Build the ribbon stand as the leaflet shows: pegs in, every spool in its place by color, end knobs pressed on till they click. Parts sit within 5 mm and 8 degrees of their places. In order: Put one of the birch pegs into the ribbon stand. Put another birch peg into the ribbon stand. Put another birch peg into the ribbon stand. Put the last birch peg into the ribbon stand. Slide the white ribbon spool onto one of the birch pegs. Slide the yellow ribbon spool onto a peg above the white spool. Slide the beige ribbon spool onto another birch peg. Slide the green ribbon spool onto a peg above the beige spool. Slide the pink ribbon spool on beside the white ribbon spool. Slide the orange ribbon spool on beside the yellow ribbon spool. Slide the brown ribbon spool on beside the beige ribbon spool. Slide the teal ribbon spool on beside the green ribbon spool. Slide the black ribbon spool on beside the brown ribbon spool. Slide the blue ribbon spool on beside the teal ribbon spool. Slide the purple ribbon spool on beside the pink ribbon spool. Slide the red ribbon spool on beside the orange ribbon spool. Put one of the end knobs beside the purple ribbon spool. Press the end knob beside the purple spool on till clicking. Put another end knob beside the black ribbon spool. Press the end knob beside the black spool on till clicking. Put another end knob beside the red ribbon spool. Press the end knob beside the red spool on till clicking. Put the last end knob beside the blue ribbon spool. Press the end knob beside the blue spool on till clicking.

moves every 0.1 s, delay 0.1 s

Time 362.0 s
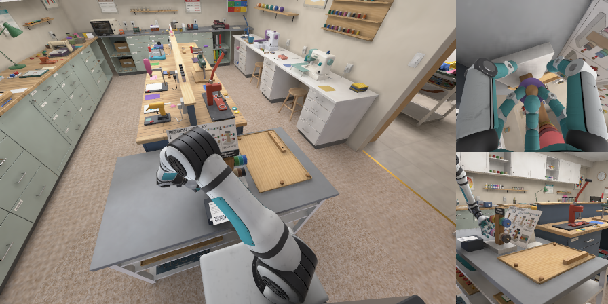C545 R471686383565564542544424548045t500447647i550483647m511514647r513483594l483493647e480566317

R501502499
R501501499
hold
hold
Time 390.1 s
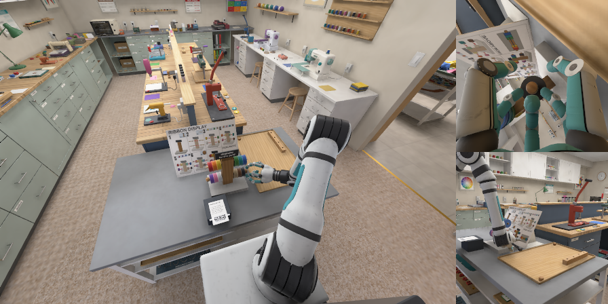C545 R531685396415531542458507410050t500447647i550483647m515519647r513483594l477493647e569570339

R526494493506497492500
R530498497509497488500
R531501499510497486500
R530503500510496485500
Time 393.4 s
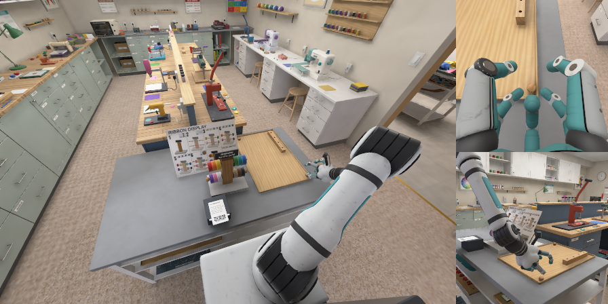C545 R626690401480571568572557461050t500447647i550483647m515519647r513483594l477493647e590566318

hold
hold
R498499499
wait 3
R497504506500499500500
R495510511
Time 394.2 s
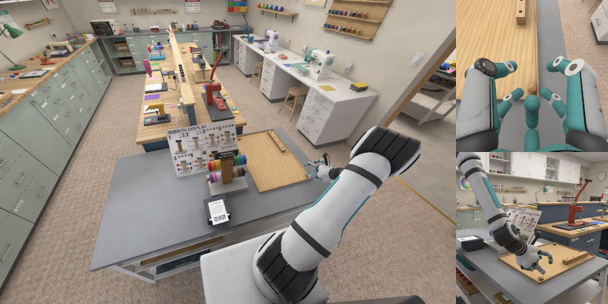C545 R626690401480571568572557461050t500447647i550483647m515519647r513483594l477493647e590566318

R496518509
R498521504
R498518501
R498513500
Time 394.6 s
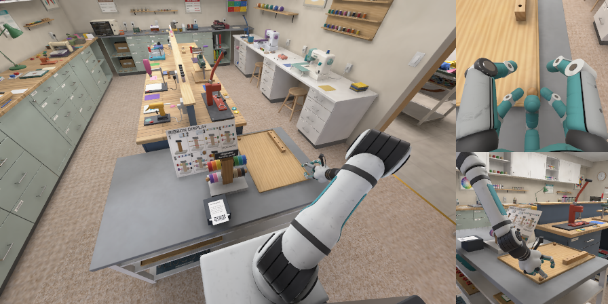C545 R625698405480571568573557462050t500447647i550483647m515519647r513483594l477493647e592572322

R499506499
hold
R500499499
hold
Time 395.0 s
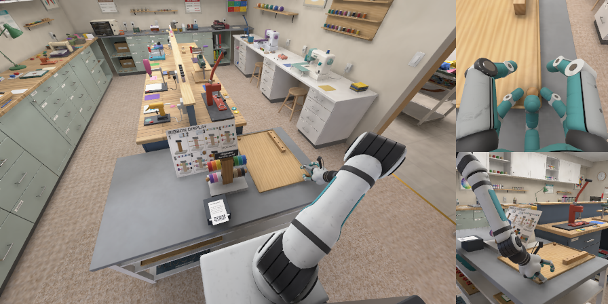C545 R625702405480571568573557462050t500447647i550483647m515519647r513483594l477493647e593574323

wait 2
Rm498498500l503501500
hold
Rm498498500
Rm498498500l503501500
Rm497498500l503501500
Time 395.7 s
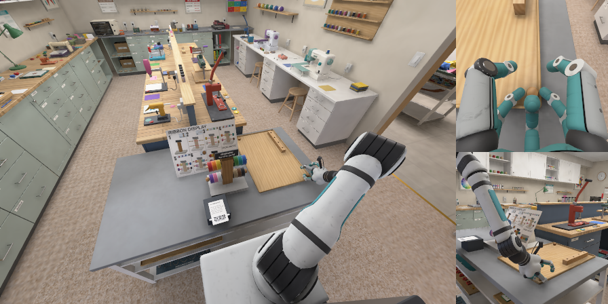C545 R625702405480571568573557462048t500447647i550483647m514518648r513483594l479493647e593574323

Rl503501500
Rm496499500l503501500
Rl503501500
Rm496499500l503501500
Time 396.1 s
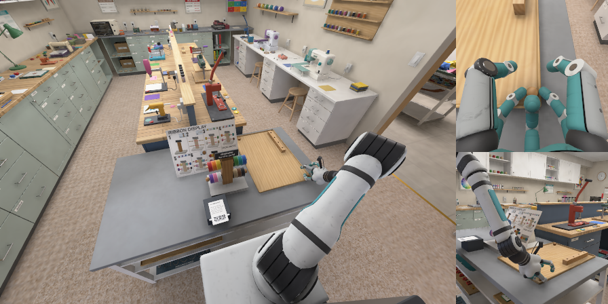C545 R625701405480571568573557462048t500447647i550483647m513517649r513483594l483495647e593574323

hold
Rl503501500
Rm496500500
Rm495500500
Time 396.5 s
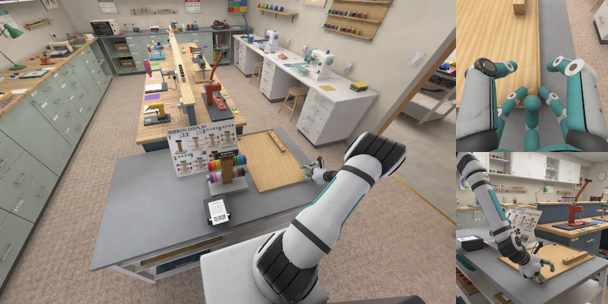C545 R625701405480571568573557462048t500447647i550483647m513517649r513483594l484494648e593574323

Rl503502500
hold
Rm497500500l504503499
Rm497500499l506505497
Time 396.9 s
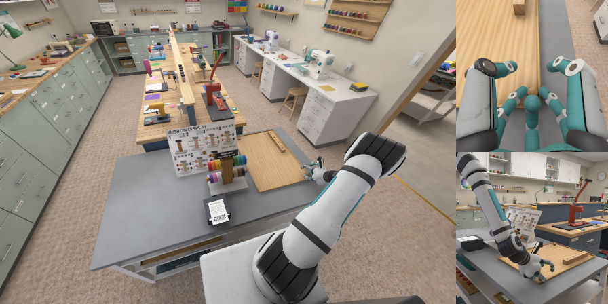C545 R625701405480571568573557462047t500447647i550483647m512517650r513483594l485494649e593574323

R499498500
R499491500l505506497
R499484500
R499481499m497498499l504504497
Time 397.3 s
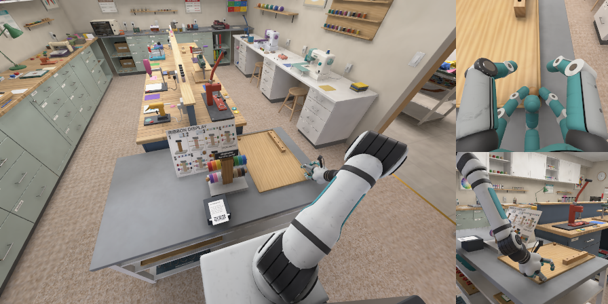C545 R625699405480571568573557462048t500447647i550483647m511518650r513483594l488498647e592573322

R499483499l501499499
R500490499l499497500
hold
hold
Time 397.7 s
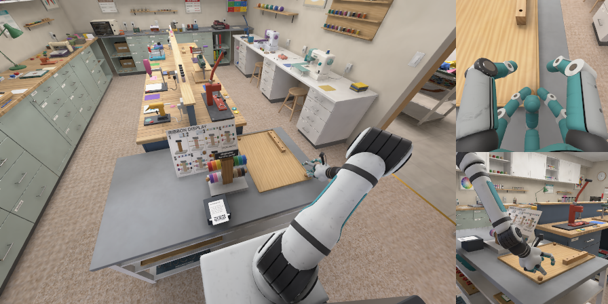C545 R625693405480571568573557462046t500447647i550483647m509517649r513483594l490498646e590569321

Rl499499501
Rm503502500l497498500
Rm504501500
R499499499l497499500
Rm503501500l497499500
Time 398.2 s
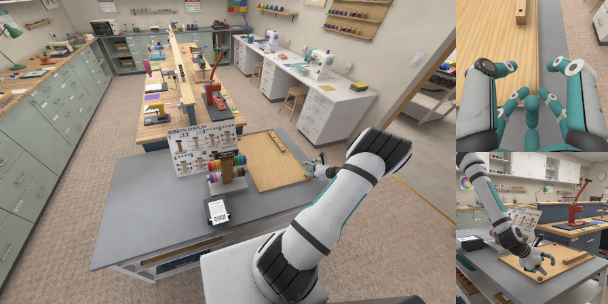C545 R625694405480571568573557462047t500447647i550483647m511518649r513483594l487496646e590569321

Rm502502500l497499500
Rm502502500l497499500
Rm502502500l497499500
Rm502502500l497499500
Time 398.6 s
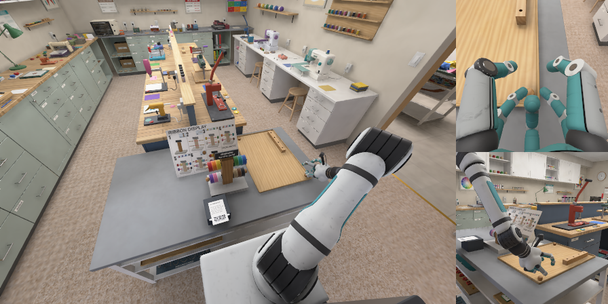C545 R625694405480571568573557462049t500447647i550483647m514519649r513483594l484495646e590569321

Rm502502500l497499500
Rl497499500
Rl496499501
Rm500500499l496499501
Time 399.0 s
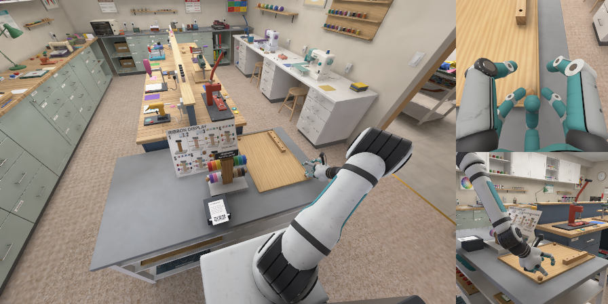C545 R625694405480571568573557462051t500447647i550483647m516521649r513483594l481494646e590569321

hold
R499498499500499500500m498498498
R498497498500495498500
R497495497501491497500
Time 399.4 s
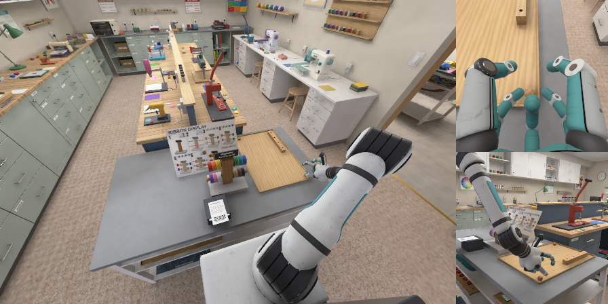C545 R625693405479571568573557462051t500447647i550483647m515521648r513483594l477493647e590569321

R495494497501486495500
R493495496500482494500
R493495495500481494500
R492496495500481494500
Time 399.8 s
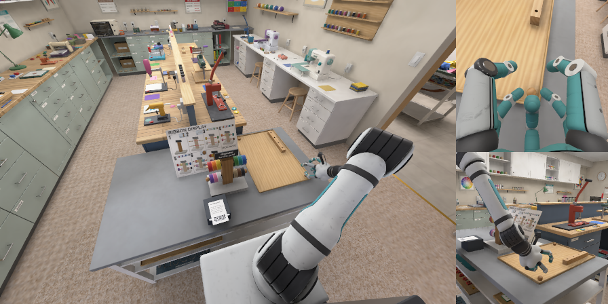C545 R623692404471572563583552478050t500447647i550483647m514520647r513483594l477493647e591569321

R492496495500480494500
R492496494500480494500
R493497494500480494500
R493497494500480495500
